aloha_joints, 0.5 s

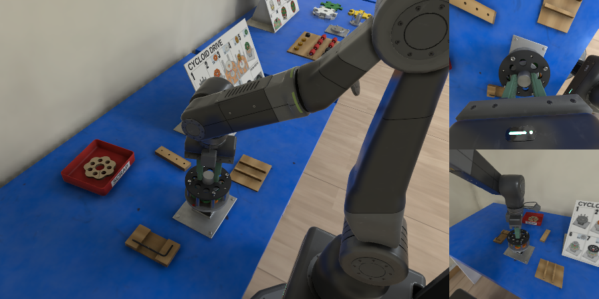R joints -5 22 104 0 55 74, 443 -32 140, 0 0 -100, -93 -36 0, 29. Torso joints 414. Base. Camera 220 444 736, 27 -67 -69, -89 -45 9
[-0.090, 0.380, 1.808, -0.003, 0.955, 1.291, 0.27, 0.414, 0.000, 0.000, 0.000]

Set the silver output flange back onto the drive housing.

[-0.089, 0.382, 1.811, -0.003, 0.950, 1.289, 0.40, 0.414, 0.000, 0.000, 0.000]
